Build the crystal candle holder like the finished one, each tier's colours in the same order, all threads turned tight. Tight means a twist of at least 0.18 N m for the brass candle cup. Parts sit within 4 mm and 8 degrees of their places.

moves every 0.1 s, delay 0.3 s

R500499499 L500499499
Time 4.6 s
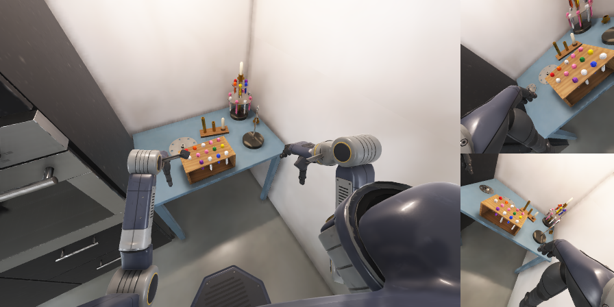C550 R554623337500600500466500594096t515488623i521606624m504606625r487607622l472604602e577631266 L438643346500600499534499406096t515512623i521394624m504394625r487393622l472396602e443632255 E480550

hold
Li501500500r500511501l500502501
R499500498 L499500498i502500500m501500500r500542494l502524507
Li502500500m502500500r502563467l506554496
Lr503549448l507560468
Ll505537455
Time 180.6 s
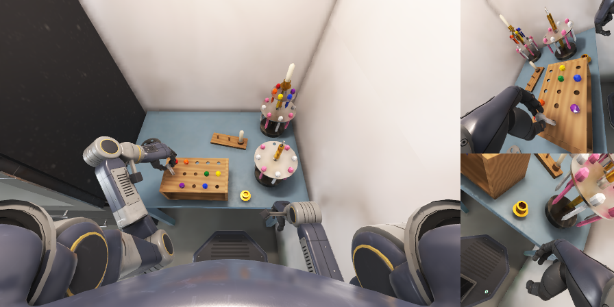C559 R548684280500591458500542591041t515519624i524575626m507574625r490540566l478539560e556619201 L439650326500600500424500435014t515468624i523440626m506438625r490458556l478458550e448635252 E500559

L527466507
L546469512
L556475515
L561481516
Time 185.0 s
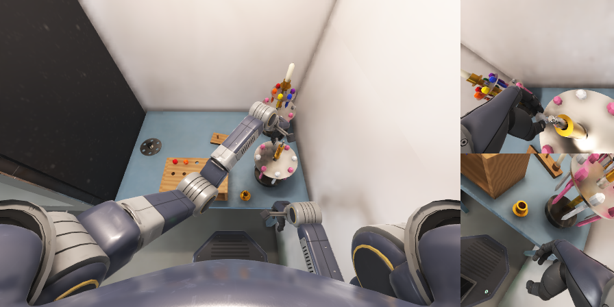C559 R548684279500591458500542591041t515519624i524575626m507574625r490540566l478539560e556619200 L550652358501600499424500435014t515468624i523440626m507438625r490457556l478458550e477616287 E500559

Lt503488497m499505498
hold
Lt502491497i499505498m500504498
L499499499500499500500t500497499i500502499m500501499
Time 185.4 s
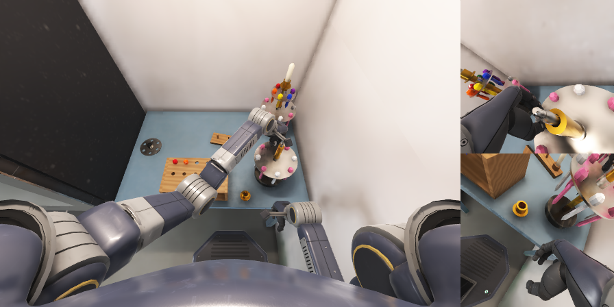C559 R548684279500591458500542591041t515519624i524575626m507574625r490540566l478539560e556619200 L549656358501600499424500435014t515468624i523440626m507438625r490457556l478458550e476617286 E500559

Lt499501500i500499500m501499500
L499499499501499500500t499502500i500498500m500497500
L499499499501498500500t499503500i500497500m500496500
Lt500504500i500496500m500496500
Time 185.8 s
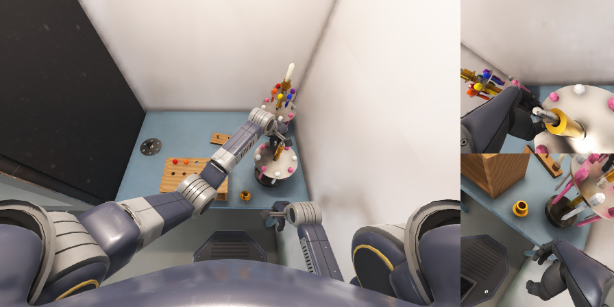C559 R548684279500591458500542591041t515519624i524575626m507574625r490540566l478539560e556619200 L549656358501600499424500435015t516468624i524440625m506438625r490457556l478458550e476617286 E500559

L499498499500499500500t500511500i500488500m500489500r500502503l500502504
L499490499i500488500r500503504l500501503
L497481499500499500500r500500505l501502505
L486481501500498500500i500497500r500500503l501501502
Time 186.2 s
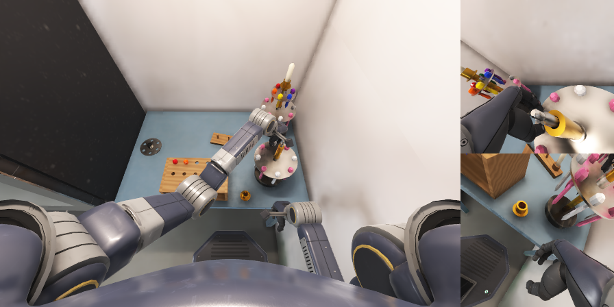C559 R548684280500591458500542591041t515519624i524575626m507574625r490540566l478539560e556619200 L549656358501600500426501433022t515472625i524436626m507434625r490457556l478458550e476617285 E500559

L471487503500497500500l500500502
L454496505500494500500r500500502l500500502
L441503507500492500500r500500502
L436508508499490500500r500500502
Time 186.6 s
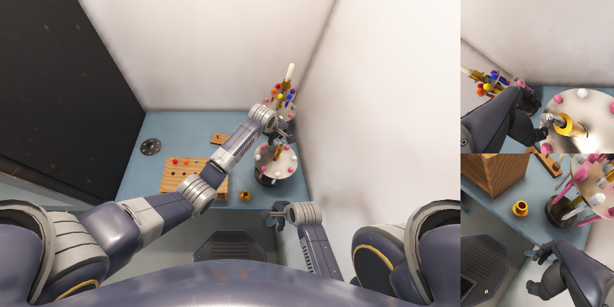C559 R548684280500591458500542591041t515519624i524575626m507574625r490540566l478539560e556619200 L547650358501600500427501432042t515481625i524425626m507425625r490459561l478460555e476617286 E500559

L436510508499488500500r500500502l500500502
L436512508500487501500
L436512508500486501500l501500501
L437513508500485500500r500501501l501500501
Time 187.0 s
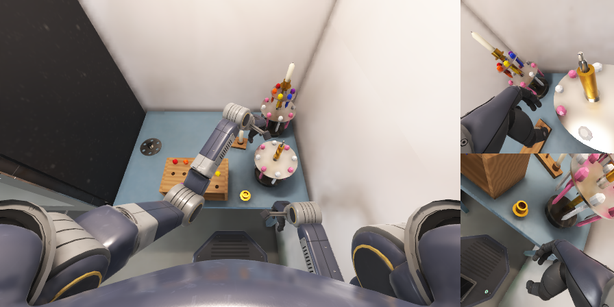C559 R548684280500591458500542591041t515519624i524575626m507574625r490540566l478539560e556619200 L524651362501600500435501424042t515482625i524425626m507425625r490459564l478460557e466624281 E500559

L437514508500484500500
L436514508500483501500
L436514508500483501500
L437514509500483500500
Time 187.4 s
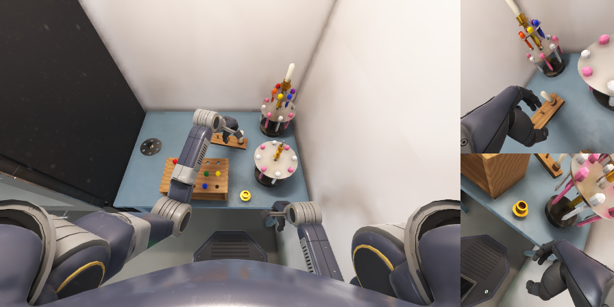C559 R548684280500591458500542591041t515519624i524575626m507574625r490540566l478539560e556619200 L496657365501600500453500412042t515482625i524425626m507425625r490459565l479460559e458629274 E500559

L438515508500483500500
L438515508500484501500
L437516508500484501500
L437516508501484501500
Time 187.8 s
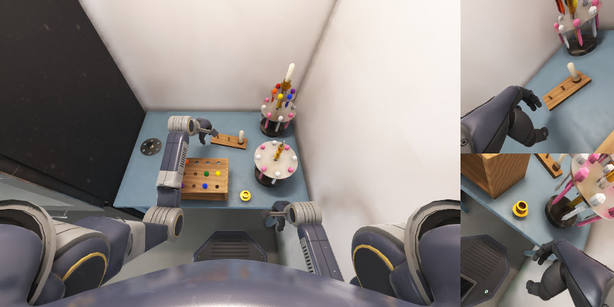C559 R548684280500591458500542591041t515519624i524575626m507574625r490540566l478539560e556619201 L468663369501600500477500403042t515482625i524425626m507425625r490460566l479460560e453631270 E500559

L438516508501484501500
L438516508500485500500
L437517508500486500500
L437518508500487501500
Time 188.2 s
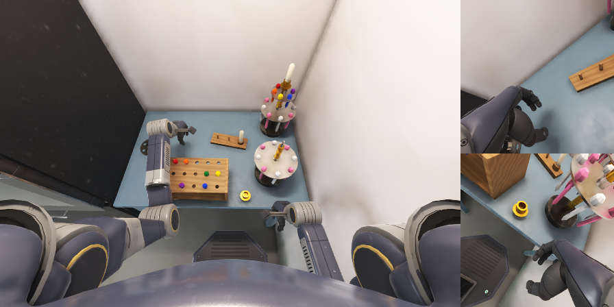C559 R548684280500591458500542591041t515519624i524575626m507574625r490540566l478539560e556619201 L441670373500600500502500400042t515482625i524425626m507425625r490460566l479460560e450631271 E500559

L439518508500488501500
L443518507501490501500
L449517506501493501500
L463515504500495501500
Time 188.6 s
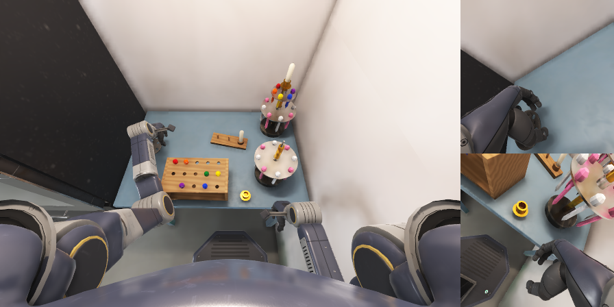C559 R548684280500591458500542591041t515519624i524575626m507574625r490540566l478539560e556619200 L413678377501600499523499403042t515482625i524425626m507425625r490460566l479460560e445627279 E500559

L479512502500497501500
L492507500
hold
hold
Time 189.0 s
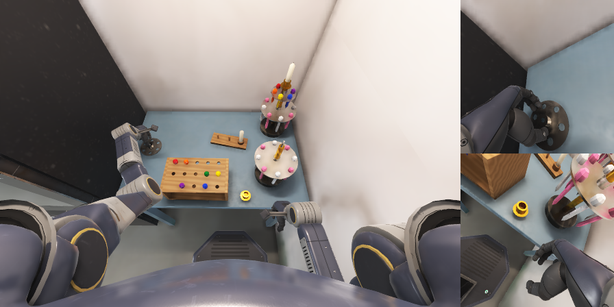C559 R548684279500591458500542591041t515519624i524575626m507574625r490540566l478539560e556619200 L392686380501600499534499406042t515482625i524425626m507425625r490460566l479460560e436621288 E500559

L501499499
hold
hold
hold
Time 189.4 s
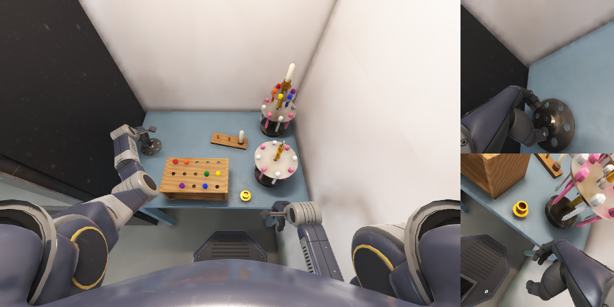C559 R548684279500591458500542591041t515519624i524575626m507574625r490540566l478539560e556619200 L389688380500600500535500406042t515482625i524425626m507425625r490460566l479460560e434620289 E500559

hold
hold
L502499500
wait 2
L501499499
hold
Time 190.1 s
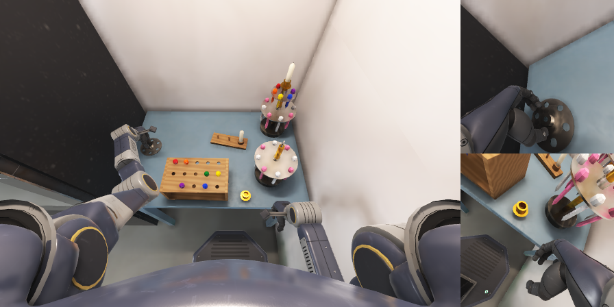C559 R548684279500591458500542591041t515519624i524575626m507574625r490540566l478539560e556619200 L390688380500600500535500406042t515482625i524425626m507425625r490460566l479460560e434620290 E500559

L501500499t500498500i500503500m500503500
L502506499t500495500m500502500
L504512499t500498500i500502500m500502500
L503513499
L501510499
hold
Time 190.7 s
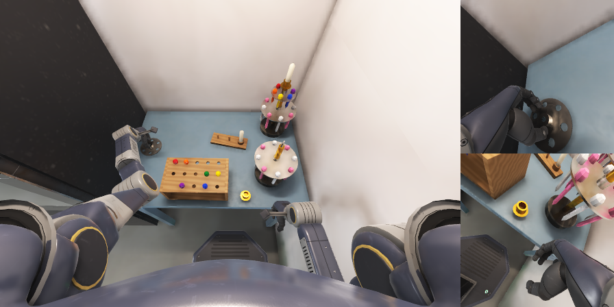C559 R548684279500591458500542591041t515519624i524575626m507574625r490540566l478539560e556619200 L391691380500600499535500406037t515479625i524427626m507427625r490460566l479460560e434620290 E500559

hold
L501499499
hold
hold
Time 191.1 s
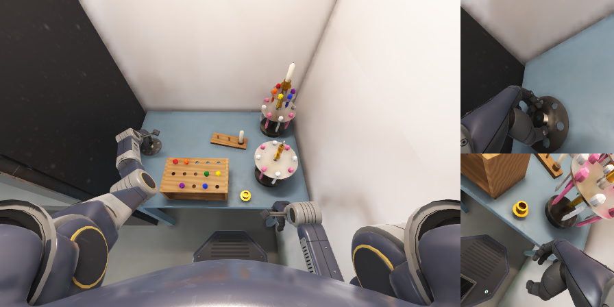C559 R548684279500591458500542591041t515519624i524575626m507574625r490540566l478539560e556619200 L391694380500600500535500406037t515479625i524427626m507427625r490460566l479460560e433619290 E500559

hold
Lt500495500i500506500m500504500
hold
Lt500495500i500506500m500504501
Lt500495500i500506500m500504501
Lt500500499i500506500m500505500
Lt500501500i500506500m500506500
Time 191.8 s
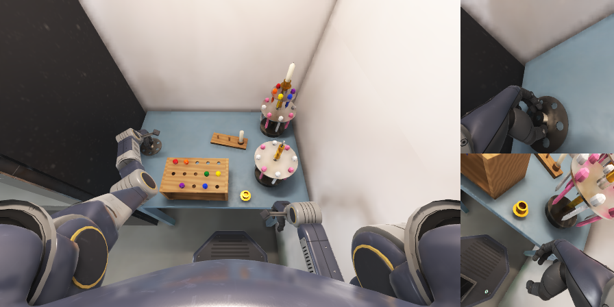C559 R548684279500591458500542591041t515519624i524575626m507574625r490540566l478539560e556619200 L391694380500600500535500406030t515476625i524432626m506430625r490460566l479460560e433619290 E500559

Li500501500m500506500
Lm500506499
Lt501492498i499505498m500502498
Lt501486497i499508498m499504498r500500497l500500497
